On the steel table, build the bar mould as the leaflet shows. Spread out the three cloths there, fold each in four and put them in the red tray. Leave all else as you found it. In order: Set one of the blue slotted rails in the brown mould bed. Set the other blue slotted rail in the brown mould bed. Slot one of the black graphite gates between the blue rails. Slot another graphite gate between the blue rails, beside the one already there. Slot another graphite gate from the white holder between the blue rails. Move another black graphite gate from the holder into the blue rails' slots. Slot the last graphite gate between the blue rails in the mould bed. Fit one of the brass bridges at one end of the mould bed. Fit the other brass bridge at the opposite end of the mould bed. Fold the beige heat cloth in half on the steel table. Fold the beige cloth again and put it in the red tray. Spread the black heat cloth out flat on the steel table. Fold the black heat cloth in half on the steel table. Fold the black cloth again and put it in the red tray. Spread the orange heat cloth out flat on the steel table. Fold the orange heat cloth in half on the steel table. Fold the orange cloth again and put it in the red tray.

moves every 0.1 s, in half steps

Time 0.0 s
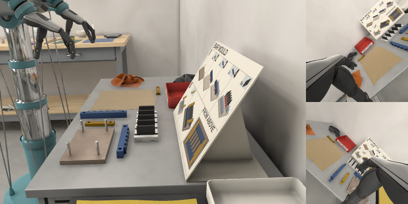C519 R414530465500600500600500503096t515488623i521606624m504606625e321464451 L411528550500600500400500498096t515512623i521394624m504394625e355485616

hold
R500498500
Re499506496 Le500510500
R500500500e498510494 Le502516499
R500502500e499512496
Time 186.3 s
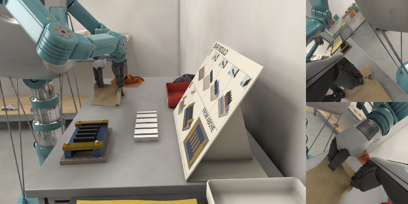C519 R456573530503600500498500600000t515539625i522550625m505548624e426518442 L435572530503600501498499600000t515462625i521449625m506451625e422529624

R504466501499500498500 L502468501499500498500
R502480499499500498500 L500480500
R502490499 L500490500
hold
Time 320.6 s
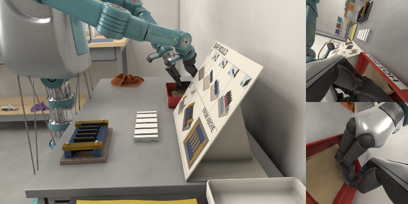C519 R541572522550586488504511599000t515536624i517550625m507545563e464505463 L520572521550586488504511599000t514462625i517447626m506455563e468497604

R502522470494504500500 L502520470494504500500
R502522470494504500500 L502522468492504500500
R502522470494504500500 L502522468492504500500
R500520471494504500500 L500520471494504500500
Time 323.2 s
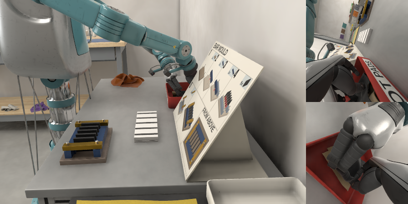C519 R541581508549584477510521597000t516539622i516560624m507543571e463506460 L521581507549584476510521597013t515473624i515433625m507457574e457516590

R501498498m499500502 L502498499
Rm500500502 L499496498502500501500
R500496500m500500502 L499492498
R498492501 L500486500
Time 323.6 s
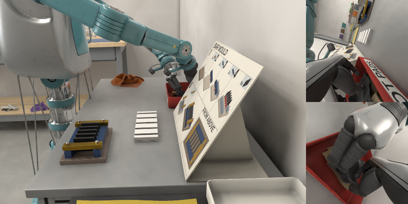C519 R541580507549584477510521597012t515528624i515566625m506543574e463506459 L521580507549584477510520597013t515473624i515433625m507457574e458515590

R499488498 L500482500500498500500
R499482498 L499478498
R498476501502498499500 L498476501502500499500
R497472503 L497474505502500501500e526460518
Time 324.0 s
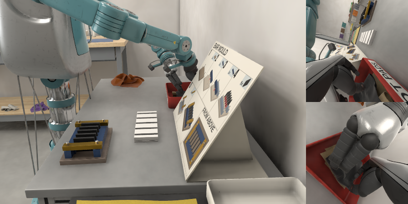C519 R541576507549584478510520597012t515528624i515567625m506543574e463504457 L520575507549584478510520598013t515473624i515433625m507457574e461510593

R495470505502498501500 L496470507502498501500e528448519
R493466512505498503500 L492466517505496503500e530436525
R489460522507496504500 L486462525507496504500e527432530
R483456529508496506500 L481460530508496506500e517452541
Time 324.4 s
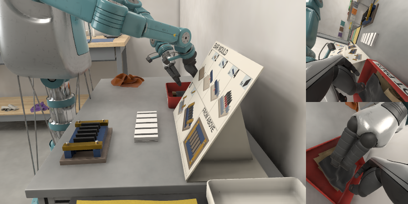C519 R539568511548586482507517598012t515528624i515567625m506543574e463501454 L518567511548586483507516599013t515473624i515433625m507457574e467498598

R482454534508496506500 L480458532508494508500e509472549
R483456536510496506500 L484456533508494508500e505478548
R484460531510494506500 L487462528508496506500e504478536
R487470522507496504500 L489472520505498505500e502480524
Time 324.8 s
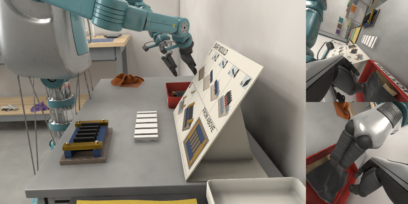C519 R536559518545589489503511599012t515528624i515567625m506543574e464498453 L515559518544589489503510599013t515473624i515433625m507457574e469492607

R492482515503498503500 L491484513503498503500e502486514
R496492507
L501498502
L500500500
hold
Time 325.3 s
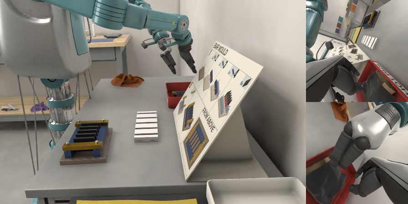C519 R535558519544589490503510599012t515528624i515567625m506543574e464497453 L514558519544589490502510600013t515473624i515433625m507457574e469491609

hold
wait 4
R498498492502500499500t500493500i500506500 L499500502502498499500t500507500i500493500
R496492485504500501500t500490500i500510500 L496502509502498501500t500513500i500488500
R493486469506498500500 L492502517505496503500t500517500i500483500
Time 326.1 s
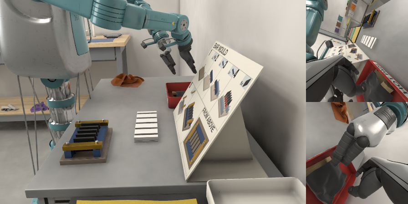C519 R534557518544589491503509600020t515523624i516572625m506543575e464497451 L514558520543590492502509600022t515479624i515427625m507457574e469491610

R492480457508498500500 L490502524507494502500t500518500i500483500
R491476444511500501500 L487502528507490504500t500517500i500484500
R486474442511500501500 L486502531507490504500
R476478444511502503500 L486502531507490504500
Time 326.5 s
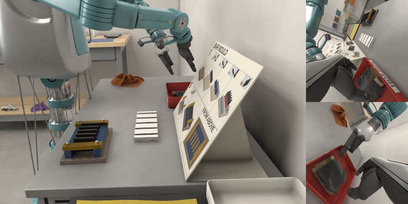C519 R531552506544590498502501600027t515518624i515576625m506543575e458497441 L511558527541591500495503600053t515500624i515406625m507457574e468491614

R468480451509506504500 L488504530509490504500
R459482457508510506500e462484446 L488506526510488506500
R450486462508512508500e460482447 L491506519510486508500
R445488465507514509500 L494510510513484511500
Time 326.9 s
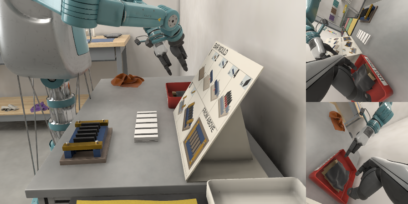C519 R524549498540591501509495600027t515518624i515576625m506543575e450494429 L509560532537592508487496599055t515501624i515406625m507457574e468491616

R443490468507516509500 L496512501514482513500
R444490470507516509500 L499512496516480512500
R443492472507518509500 L502514491516478512500
R442496478507518509500 L507516481516478514500
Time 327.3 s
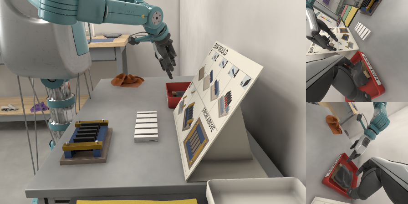C519 R510546491535594500523491597027t515518624i515576625m506543575e440491420 L508563531525594525472482594055t515501624i515406625m507457574e469491609

R444502484507520511500 L509518473517478518500
R444504491507522511500 L511518466517478518500
R445506494507522511500 L513520465515480517500
R443508497507522511500 L510524470512484513500e482524426
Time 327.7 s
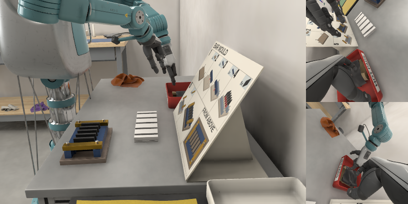C519 R498548489528596500538489592027t515518624i515576625m506543575e431489414 L510567525508592538462467586055t515501624i515406625m507457574e469492592

R443508497505522509500 L506528478508488508500e480534441
R448506498505520509500 L505528488505494505500e481532462
R454504498507518509500 L503526495e485526477
R466504497506514507500 L501520498e489518489
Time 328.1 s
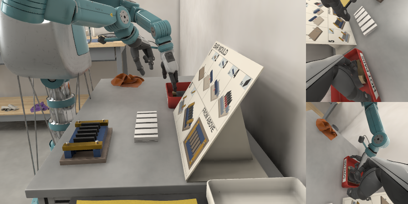C519 R487549488522598501552488585027t515518624i515576625m506543575e424489411 L510573523503591542459463583055t515501624i515406625m507457574e465499582

R479504498503510503500 L502514499e493514496
R489502499501504502500 L502508499
hold
R500500500
hold
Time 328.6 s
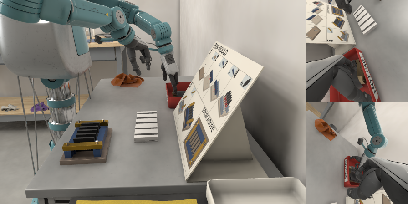C519 R485549488521598501554488583027t515518624i515576625m506543575e422488410 L510574523503591542459463584055t515501624i515406625m507457574e464501581

hold
hold
L500504500
L501506502500498500500
L501510502502498501500
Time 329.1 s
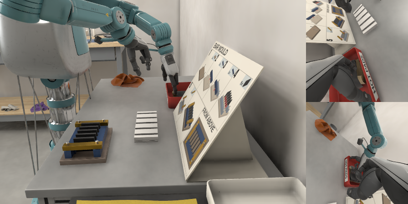C519 R485549488521598501554488583027t515518624i515576625m506543575e422488410 L511575523503591542459463583055t515501624i515406625m507457574e464501581

L501510502
L499512502502500501500
L501512504502500501500
L501512504504500501500
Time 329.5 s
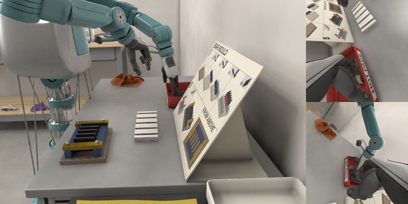C519 R485549488521598501554488583027t515518624i515576625m506543575e422488410 L511577524502590544459461582055t515501624i515406625m507457574e462502579

L501510504
L502510506502498501500
L501508510
L499504511
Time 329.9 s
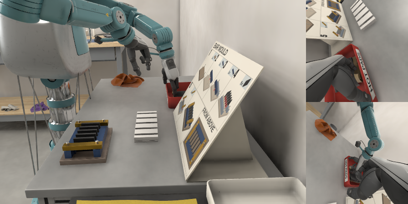C519 R485549488521598501554488583027t515518624i515576625m506543575e422488410 L511579525501589545459459581055t515501624i515406625m507457574e462503578

L499502513
L501500512
L501500512
L499500513
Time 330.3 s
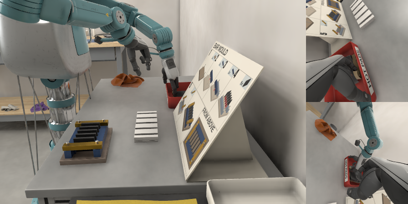C519 R485549488521598501554488583027t515518624i515576625m506543575e422488410 L511579528501589545459459581055t515501624i515406625m507457574e463503581

L499500511
L499500513
L499500511
L501500512
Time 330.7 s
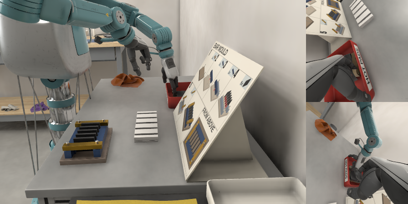C519 R485549488521598501554488583027t515518624i515576625m506543575e422488410 L510579530501589545459459581055t515501624i515406625m507457574e463503584

L501500512e499508513
L499500513e497512513
L499502511e499508513
L501500510
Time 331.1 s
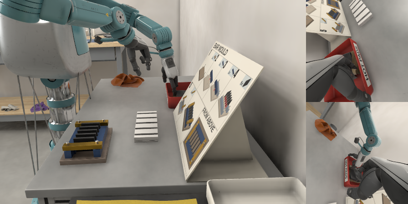C519 R485549488521598501554488583027t515518624i515576625m506543575e422488410 L511579533501589545459459581055t515501624i515406625m507457574e463505587

L499500511
L499500511
L499500513
L499500513
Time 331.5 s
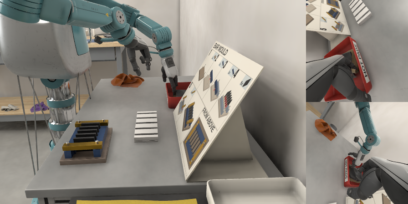C519 R485549488521598501554488583027t515518624i515576625m506543575e422488410 L510579535501589545459459581055t515501624i515406625m507457574e464505590

L499500513
L499500513
L499500511
L500500508
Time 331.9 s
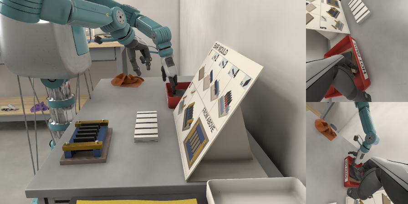C519 R485549488521598501554488583027t515518624i515576625m506543575e422488410 L510579537501589545459459581055t515501624i515406625m507457574e464505593

L500500506
hold
L501500502
hold
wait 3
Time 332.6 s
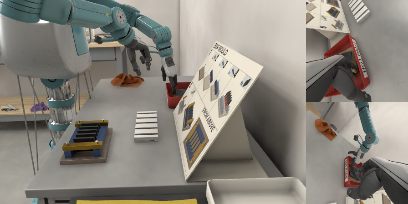C519 R485549488521598501554488583027t515518624i515576625m506543575e422488410 L510579538501589545459459581055t515501624i515406625m507457574e464505594

L499500502
L499500504
L498500509
L499500511
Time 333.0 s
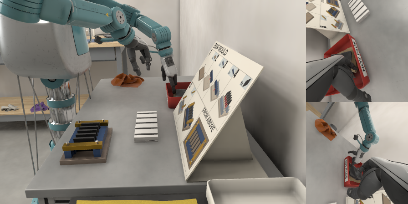C519 R485549488521598501554488583027t515518624i515576625m506543575e422488410 L510579539501589545459459581055t515501624i515406625m507457574e464505595

L499502511502502499500
L499502511
L499500513
L497500513
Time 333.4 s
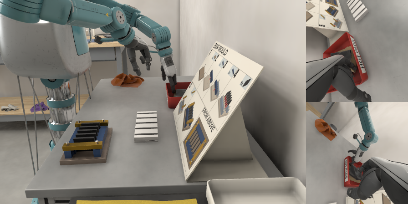C519 R485549488521598501554488583027t515518624i515576625m506543575e422488410 L510579542501589546459458581055t515501624i515406625m507457574e464505597

L497500511
L499500511
L499500511
L499500511
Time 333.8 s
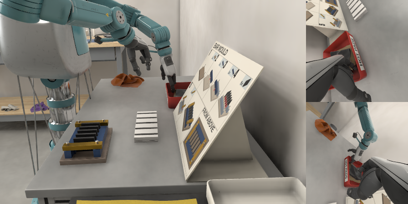C519 R485549488521598501554488583027t515518624i515576625m506543575e422488410 L509579544501589546459459581055t515501624i515406625m507457574e464505600

L499502511
L498502509
hold
L499500502
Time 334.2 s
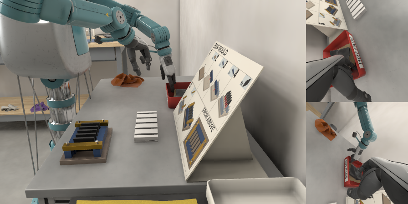C519 R485549488521598501554488583027t515518624i515576625m506543575e422488410 L509580546501589546459459581055t515501624i515406625m507457574e464505602

hold
hold
hold
L500496500t500494500i500506500
L500492500t500489500i500511500
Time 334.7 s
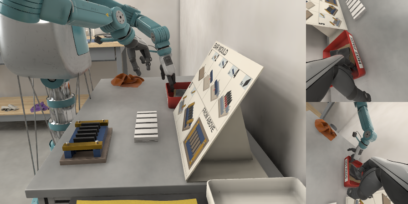C519 R485549488521598501554488583027t515518624i515576625m506543575e422488410 L509579546501589546459459581051t515498624i515409625m507457574e464505602

L502484499t500487500i500513500
L500478500t500488500i500512500
L500472500t500497500i500504500
L500470500t501487499i501513499m500500498
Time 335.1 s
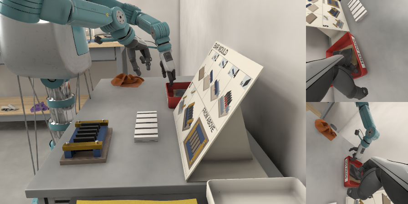C519 R485549488521598501554488583027t515518624i515576625m506543575e422488410 L509574546501589546459459581033t515487624i515421625m507457574e465503604

L499468502498500501500t500498500i500502500m500500501
L497468505496500499500t500497500m500500501
L492470510491500498500
L487472520488502495500
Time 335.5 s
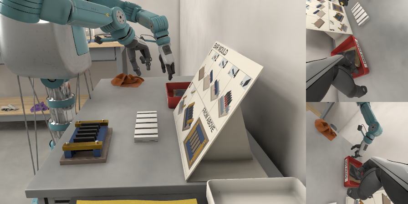C519 R485549488521598501554488583027t515518624i515576625m506543575e422488410 L508568547503591542459463583027t515482624i515424625m506457574e466501609

L479474531481504493500e488492578
L475476538475506490500
L472478541472506489500
L470478541472506489500
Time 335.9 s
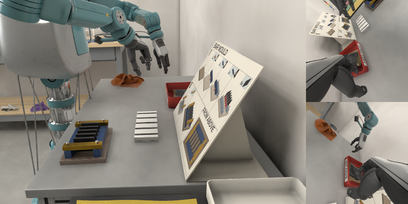C519 R485549488521598501554488583027t515518624i515576625m506543575e422488410 L503563554511596525460482590028t515482624i515423625m506457574e461501627

L471480539475506490500
L477482535477504492500
L482488526484502496500
L490492515489502497500
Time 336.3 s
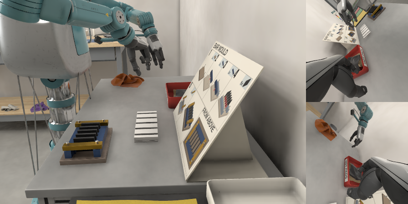C519 R485549488521598501554488583027t515518624i515576625m506543575e422488410 L499559560517598510462497593028t515482624i515423625m506457574e452501642

L496496507
hold
hold
hold
R507502504501504502500t500506500i499495500
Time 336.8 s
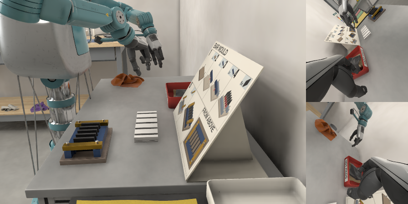C519 R485549488521598501554488583027t515518624i515576625m506543575e422488410 L498559561518598509463499593028t515482624i515423625m506457574e451501644

R515506510501508502500t500510500i499490500 L498500501
R528510517503516503500t500503500i500498500 L497500503498502501500
R540512524504524505500t501512498i502489498m500500498 L493500506
R550516530504528505500t500502500i500497500m500501500 L494500508498500501500
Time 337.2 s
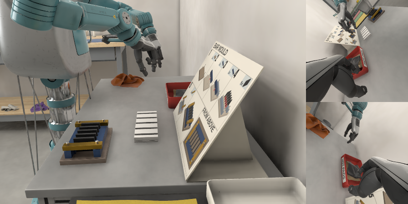C519 R491551492518598500565488575012t515528624i516567624m506543574e427493413 L497559562518598507463500593028t515482624i515423625m506457574e450501645

R555518533504530505500t500502501 L494500508498500501500
R555518535504532505500t499497501i499501501m500500501 L492500508496502501500
R556518537504532507500t501510497i502490497m500500499e552536548 L492498508
R558518536504532507500t500501500i500499500m500499500 L492498508
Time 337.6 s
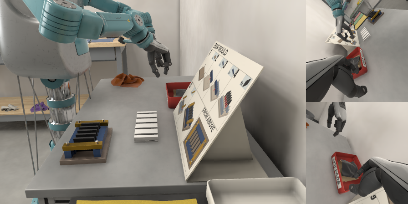C519 R503555500512599500581490557006t515532623i516562624m506544574e438501422 L496559563517598505464501593028t515482624i515423625m506457574e449501647

R557518534504532505500t500505499i500497499 L494500508498500501500
R557518534504532505500t501509498i501492498m500500497 L492500508496502501500
R555518535504532505500t500497501i500502501m500501500 L492500508
R555518535504534505500t500499500i500501500 L492500508498502501500
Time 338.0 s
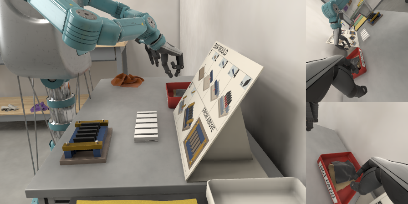C519 R515560507507600500593493536003t516534623i516561624m506544573e448508435 L494559565517598504465503594028t515482624i515423625m506457574e447501649

R554520531505534505500t499492502i498506502m500500502 L491500507496500501500
R549522526505532505500i499503501 L491498507
R543524519505532505500 L492498508498502501500
R540522516507532502500 L494498508498502501500
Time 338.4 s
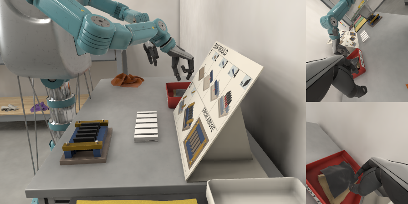C519 R525564512503600503599496513010t515529624i515565625m506544574e454513448 L492559567516599501466504594028t515482624i515423625m506457574e445500651

R537524513508532500500 L494500508498502499500
R534526511509532502500 L491500507496502501500
R532526510509532502500e512508544 L492500508
R534524509507532502500 L492500508498500501500
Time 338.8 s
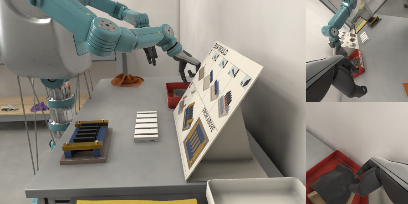C519 R531569515503600508600498492011t515528625i515565625m506544574e456516458 L491558568516599499467506594028t515482624i515423625m506457574e443499653

R534524509506530500500 L491500507498500499500
R527524509506528500500 L492498508496502501500
R523524508506524500500 L494498508
R516524506504516501500 L494500508498502501500
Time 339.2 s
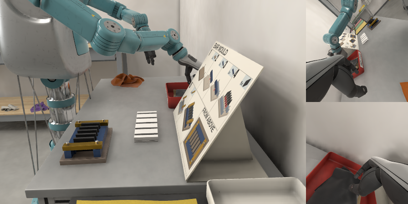C519 R538575517504599513595500470011t515528625i515565625m506544574e458517468 L489558570516599497467508594028t515482624i515423625m506457574e441499655

R509524504502508499500 L491500507
R504522501 L492498508496500501500
R502520499500502500500 L492498508
R500520500 L493500506498502501500
